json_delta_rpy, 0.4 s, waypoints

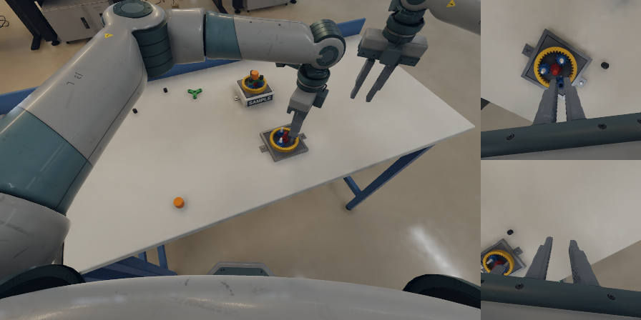R 628 -340 137, 0 0 -100, -31 -95 0, 32. L 549 -153 66, 0 0 -100, 88 -47 0, 13. Base. Camera 126 -1 562, 54 1 -84, 2 -100 0

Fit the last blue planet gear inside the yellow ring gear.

{"right": {"rotation": {"roll": -0.1, "pitch": 0.0, "yaw": 0.0}}, "left": {"position": {"x": 0.3, "y": -0.2, "z": -23.4}, "rotation": {"roll": 0.0, "pitch": -0.1, "yaw": -0.1}, "grip": 0.00}}
